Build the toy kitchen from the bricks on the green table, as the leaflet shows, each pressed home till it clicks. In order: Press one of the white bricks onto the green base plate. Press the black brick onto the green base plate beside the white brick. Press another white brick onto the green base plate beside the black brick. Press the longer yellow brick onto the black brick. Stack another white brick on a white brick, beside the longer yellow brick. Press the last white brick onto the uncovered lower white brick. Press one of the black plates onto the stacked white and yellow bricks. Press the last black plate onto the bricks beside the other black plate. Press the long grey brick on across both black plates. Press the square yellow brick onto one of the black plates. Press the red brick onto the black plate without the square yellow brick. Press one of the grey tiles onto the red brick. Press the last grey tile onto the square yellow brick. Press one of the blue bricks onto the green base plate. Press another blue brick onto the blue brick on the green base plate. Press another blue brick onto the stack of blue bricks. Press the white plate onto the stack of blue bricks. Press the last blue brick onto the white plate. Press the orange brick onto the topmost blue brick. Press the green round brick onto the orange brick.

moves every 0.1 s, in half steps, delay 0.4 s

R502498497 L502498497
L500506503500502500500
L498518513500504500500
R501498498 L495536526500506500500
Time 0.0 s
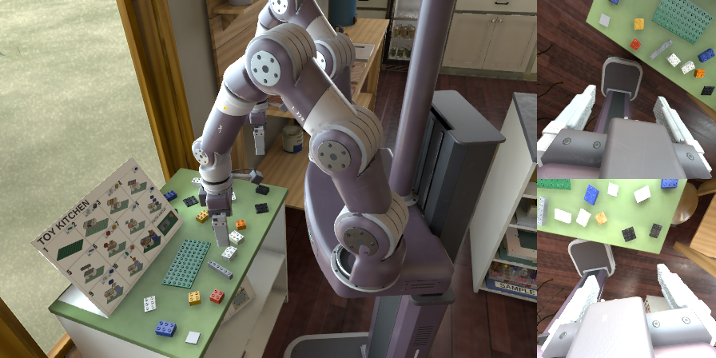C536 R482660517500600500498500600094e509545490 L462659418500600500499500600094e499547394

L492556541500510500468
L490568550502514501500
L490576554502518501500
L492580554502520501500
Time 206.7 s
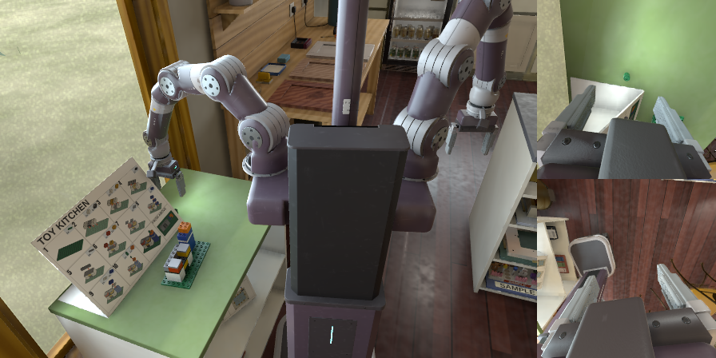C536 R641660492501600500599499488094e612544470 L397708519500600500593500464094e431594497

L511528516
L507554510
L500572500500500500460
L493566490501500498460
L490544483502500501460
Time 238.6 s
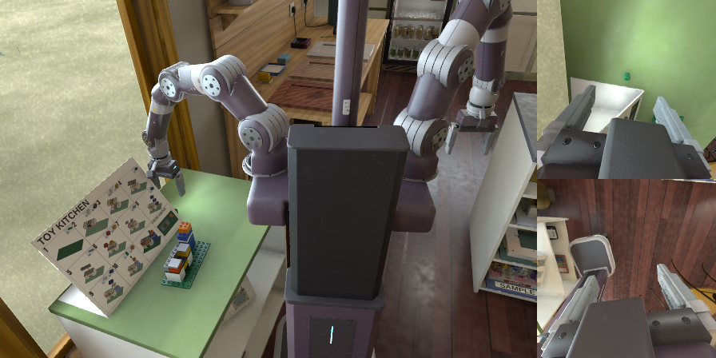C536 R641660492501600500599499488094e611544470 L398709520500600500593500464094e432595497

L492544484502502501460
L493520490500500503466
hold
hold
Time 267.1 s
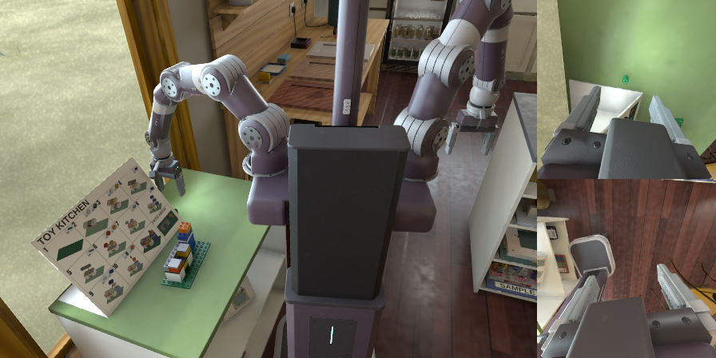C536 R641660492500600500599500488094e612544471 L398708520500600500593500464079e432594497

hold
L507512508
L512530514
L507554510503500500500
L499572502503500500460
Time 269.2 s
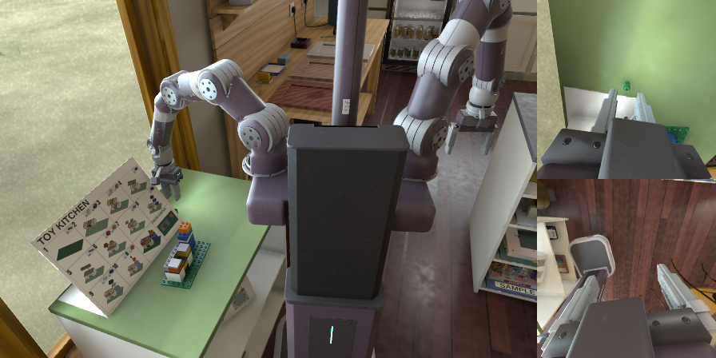C536 R641660492501600500599499488094e612544471 L398712522499600500593501464030e432598499

Le499502502
hold
L501498498
hold
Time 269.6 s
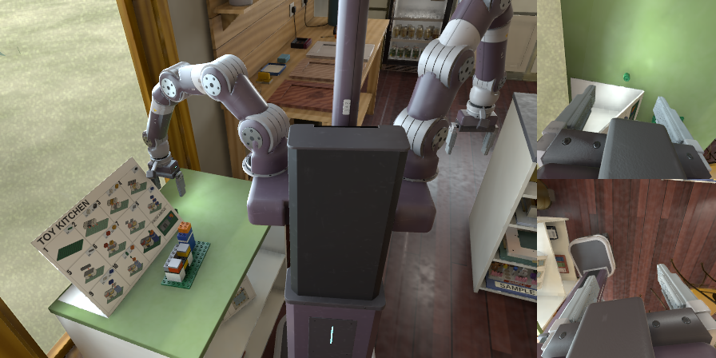C536 R641660492501600500599499488094e612544471 L397708519500600501593500464094e432594496

hold
L507512508497500500500
L512528514
L508554509
L500572500502500501460
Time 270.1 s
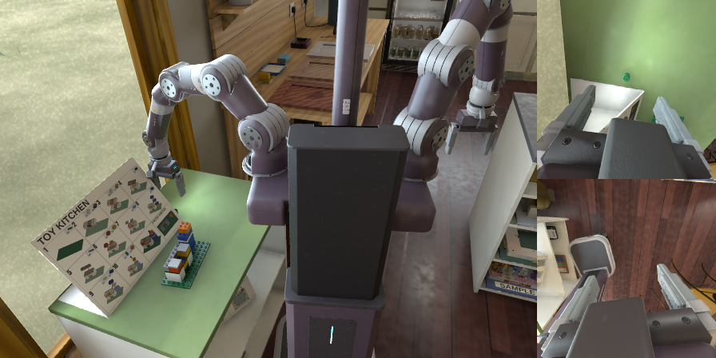C536 R641660492501600500599499488094e612544471 L397708519500600501593500464094e432594496

L493566490502500501460
L489544484502500501460
L494520488502500501472
hold
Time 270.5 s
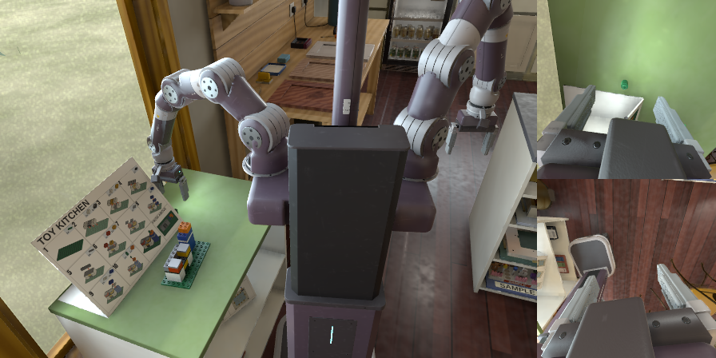C536 R641660492500600500599500488094e612544471 L399717521501600499593499464094e432600499

hold
hold
hold
hold
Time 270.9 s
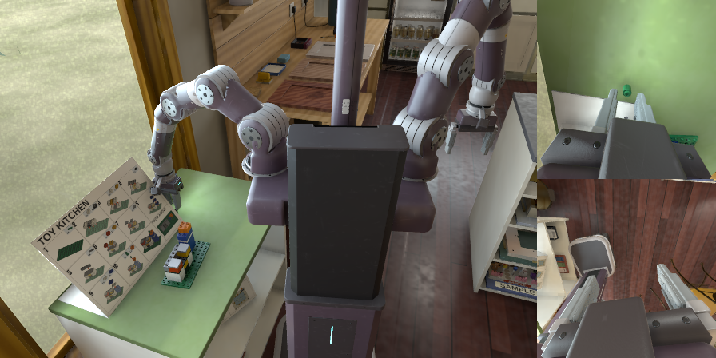C536 R641660492501600500599499488094e612544471 L397725519500600500593500464030e429610498

L506478505
L513456510
L514434508
L506422505498500499540
L496438495498500499540
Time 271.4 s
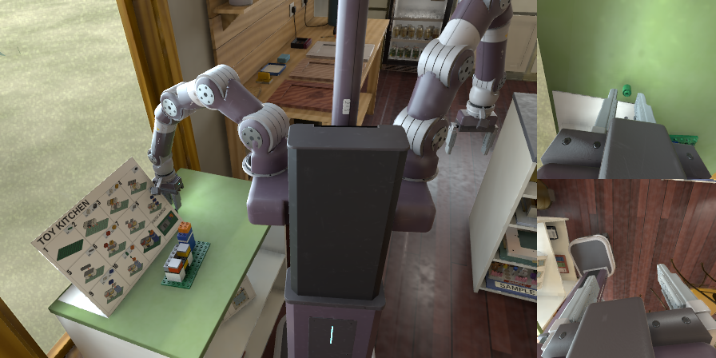C536 R641660492501600500599499488094e612544471 L397725519500600500593500464030e430608499

L488464486500500500540
L490484487500500500525
L495496494
hold
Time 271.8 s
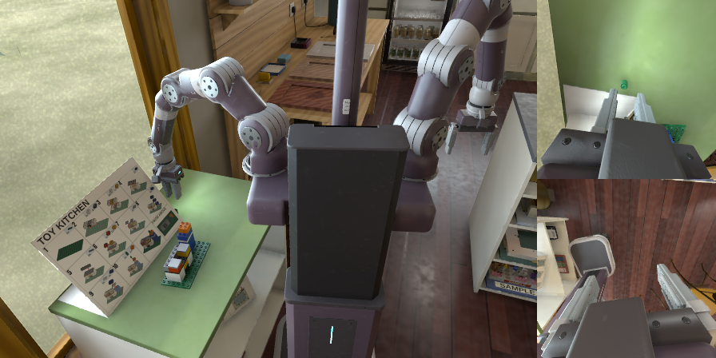C536 R641660492501600500599499488094e612544471 L399710521500600500593500464054e433596498

hold
hold
hold
L508510506
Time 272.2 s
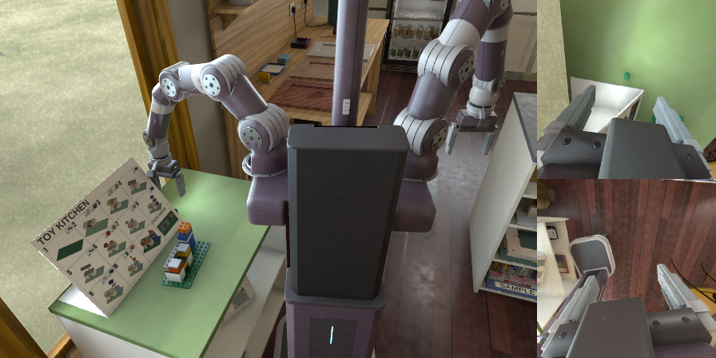C536 R641660492501600500599499488094e612544471 L397708519500600499593500464094e432594497

L514528511
L510554507
L498572499501500498460
L493564492501500498460
L491544488502500501460
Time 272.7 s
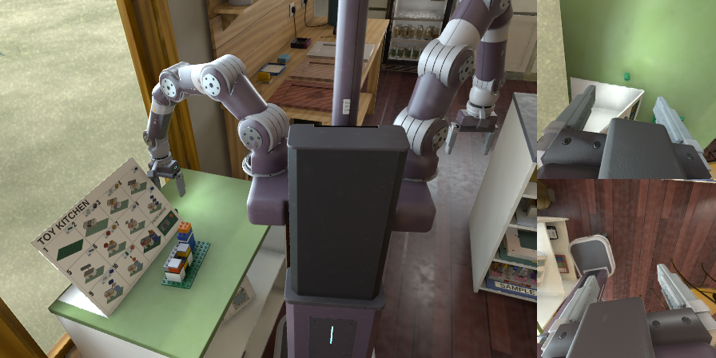C536 R641660492501600500599500488094e612544471 L398710520500600499593500464094e432597498

L494522491502500501475
hold
hold
hold
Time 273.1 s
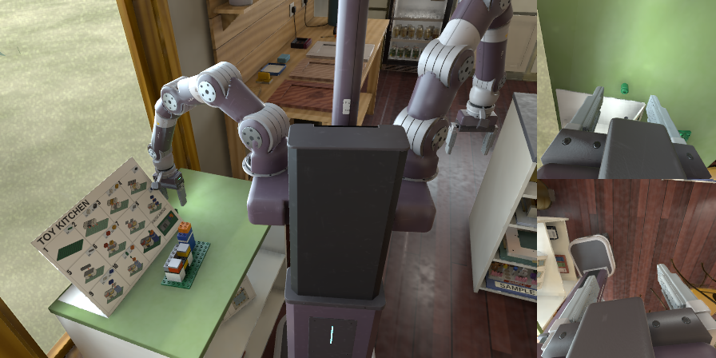C536 R641660492501600500599499488094e612544471 L398723520501600499593499464054e429609499

hold
hold
L504478505499500502500
L507454510
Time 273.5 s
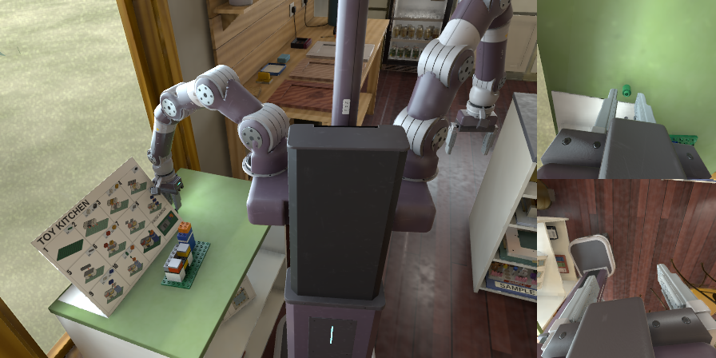C536 R641660492501600500599500488094e612544471 L397725519501600500593499464030e429610498

L511432506
L508424499500500500540
L500440493501500498540
L491464488501500498540
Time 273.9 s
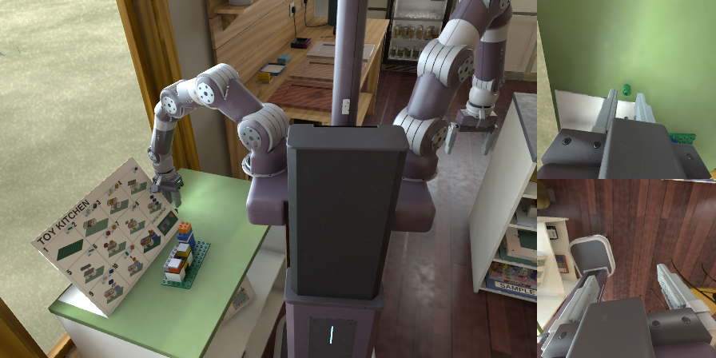C536 R641660492501600500599499488094e612544471 L398722520500600499593500464030e430608499

L490484490498500499540
L496496495498500499540
L501500498500500500524
hold
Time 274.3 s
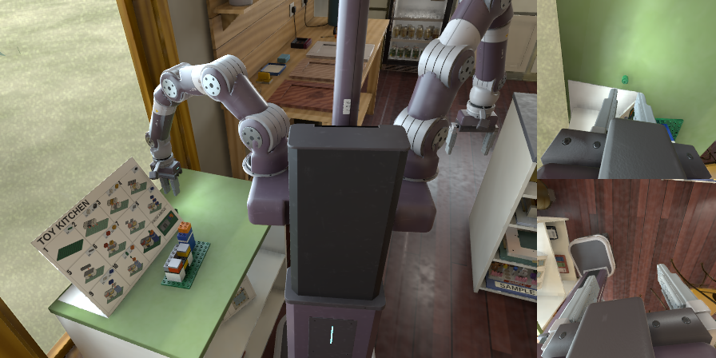C536 R641660492500600500599500488094e612544471 L398708520500600500593500464042e432594497

hold
hold
hold
L500498500
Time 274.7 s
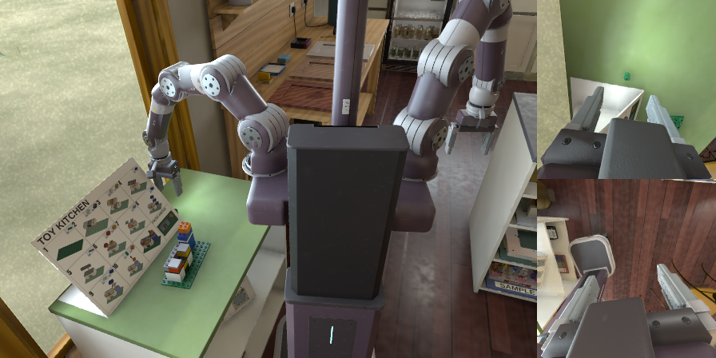C536 R641660492501600500599499488094e612544471 L397708519500600500593500464070e432594497

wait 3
L507510508
L511528516
L507554510
L500574500500500500460
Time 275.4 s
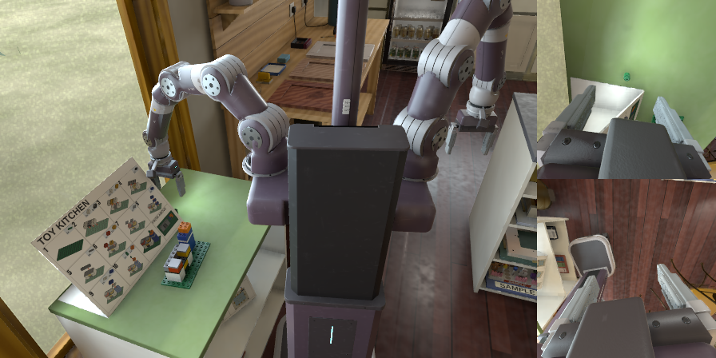C536 R641660492501600500599499488094e612544471 L397708520500600500593500464094e432594497

L496566489500500500460
L492544484502500501460
L494520488502500501475
hold
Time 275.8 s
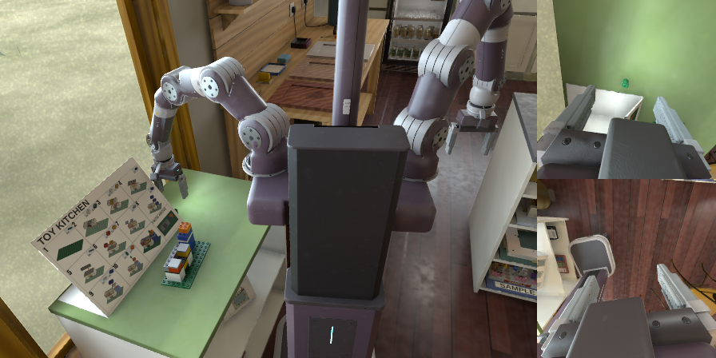C536 R641660492500600500599500488094e612544471 L399717522500600499593500464094e431604500

hold
hold
L501498498
hold
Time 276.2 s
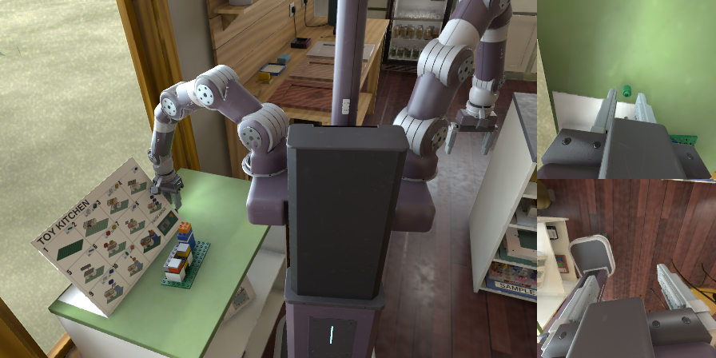C536 R641660492501600500599499488094e612544471 L397725520500600500593499464030e429610499

hold
L508478503
L514456508
L511434508
L506422505500500500540e519440491
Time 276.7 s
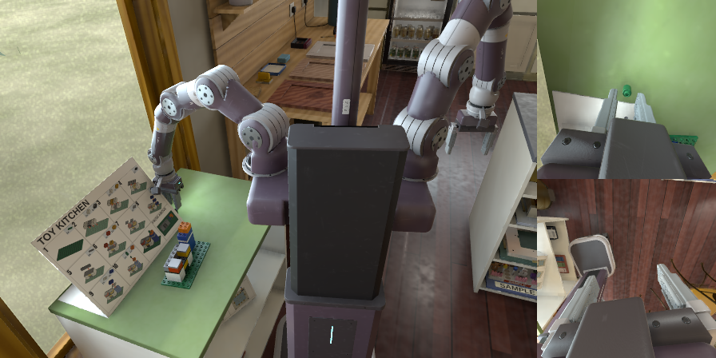C536 R641660492501600500599499488094e612544471 L397725520500600500593500464030e429609499

L496438495501500498540
L488464486501500498540
L490484487498500499531
hold
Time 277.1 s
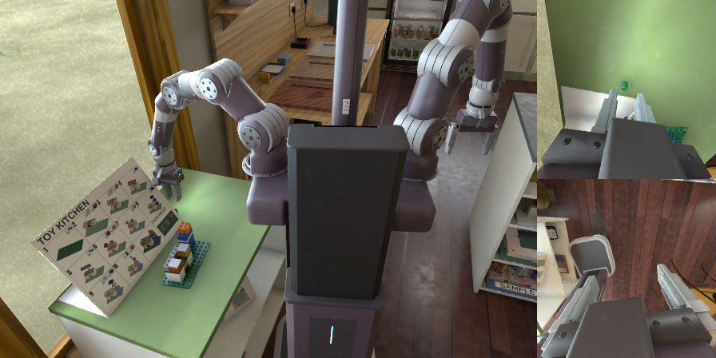C536 R641660492501600500599499488094e612544471 L399712521500600500593500464032e432598498

hold
hold
hold
hold
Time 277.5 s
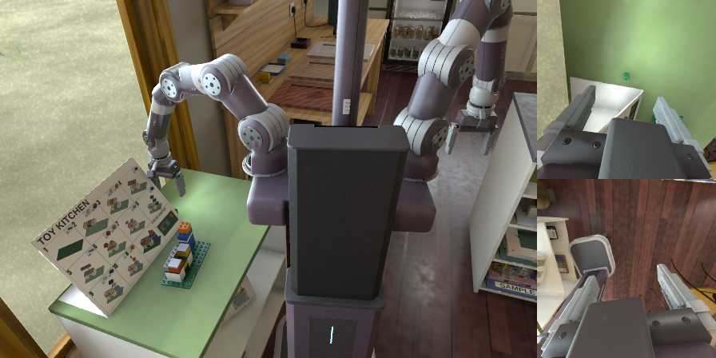C536 R641660492501600500599499488094e612544471 L397708519500600500593499464094e432595496

L506510509502500501500
L507528518
L503554510
L498572499500502500460
L496566489500502500460
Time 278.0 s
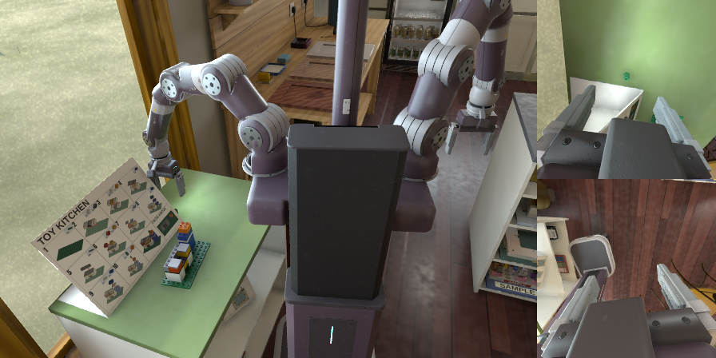C536 R641660492501600500599499488094e612544471 L397708519500600499593499464094e432595497

L496546485502500501460
L500522487502500501476
hold
hold
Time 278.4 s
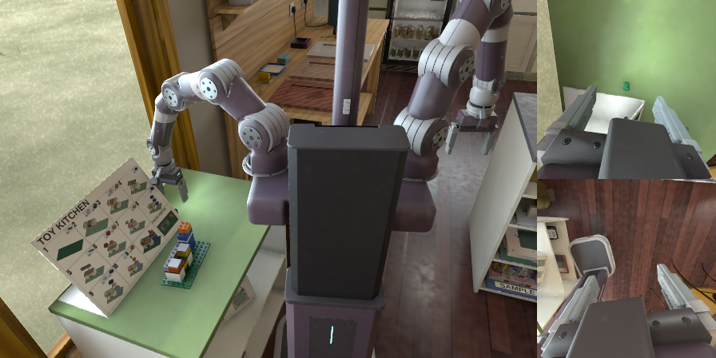C536 R641660492500600500599500488094e612544471 L398721521500600499593499464061e430607499

hold
L504478505
L504456511
L506434509
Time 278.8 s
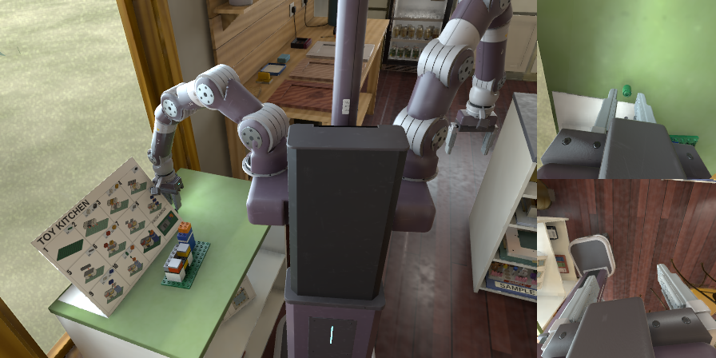C536 R641660492501600500599499488094e612544471 L397725519500600500593500464030e430610498

L506422505500500500540
L500438493500500500540
L495464484501500498540
L494484488500500497524
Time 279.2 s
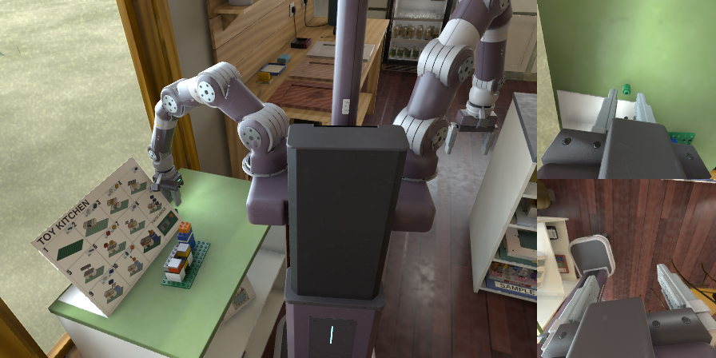C536 R641660492501600500599499488094e612544471 L398719521500600500593500464030e431602499

hold
hold
L501498498
L503500500
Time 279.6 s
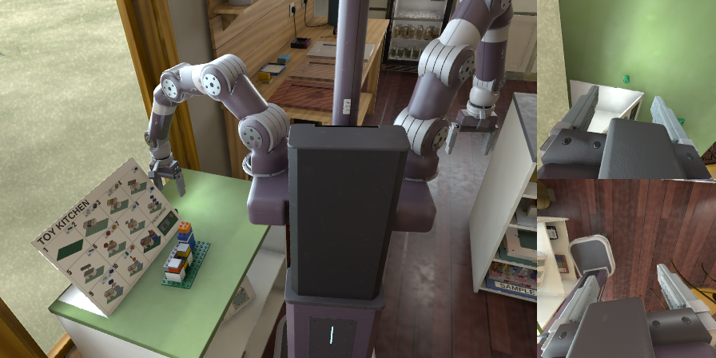C536 R641660492500600500599500488094e612544471 L397708520500600501593500464094e432595496

L508510506
L512526511
L506552505499498502500
L498572496500498503460
